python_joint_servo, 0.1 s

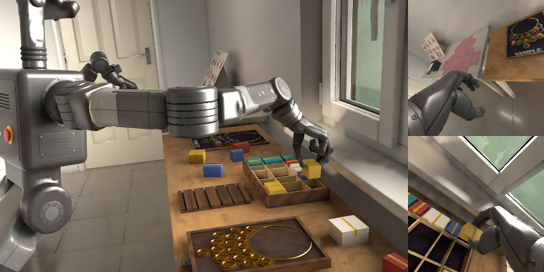R joints 106 82 -102 93 60 -62 57, 511 -559 96, 0 0 -100, 80 -60 0, 30, tips 15 24 124, 23 69 125, 6 69 125, -10 42 56, -22 42 51. L joints 55 47 -19 115 49 -102 31, 516 300 172, 0 0 -100, -100 0 0, 47, tips 15 -16 125, 24 -78 125, 6 -78 126, -10 -40 66, -22 -39 59. Torso joints 192. Base. Camera -340 -1070 466, 65 71 -28, 72 -69 -8
right.servo_j([1.848, 1.427, -1.784, 1.622, 1.049, -1.083, 0.998])
right.gripper.move(0.030)
right.move_thumb(0.015, 0.024, 0.124)
right.move_index(0.023, 0.069, 0.125)
right.move_middle(0.006, 0.069, 0.125)
right.move_ring(-0.010, 0.042, 0.056)
right.move_little(-0.022, 0.042, 0.051)
left.servo_j([0.957, 0.822, -0.335, 2.005, 0.848, -1.777, 0.549])
left.gripper.move(0.047)
left.move_thumb(0.015, -0.016, 0.125)
left.move_index(0.024, -0.078, 0.125)
left.move_middle(0.006, -0.078, 0.126)
left.move_ring(-0.010, -0.040, 0.066)
left.move_little(-0.022, -0.039, 0.059)
torso.move(0.192)
base.move(0.000, 0.000, 0.000)

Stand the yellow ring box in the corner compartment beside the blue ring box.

right.servo_j([1.826, 1.439, -1.788, 1.595, 1.058, -1.038, 0.967])
right.gripper.move(0.015)
right.move_thumb(0.016, 0.032, 0.123)
right.move_index(0.023, 0.065, 0.124)
right.move_middle(0.006, 0.065, 0.123)
right.move_ring(-0.010, 0.041, 0.057)
right.move_little(-0.021, 0.041, 0.051)
left.move_index(0.024, -0.078, 0.126)
left.move_little(-0.021, -0.039, 0.058)
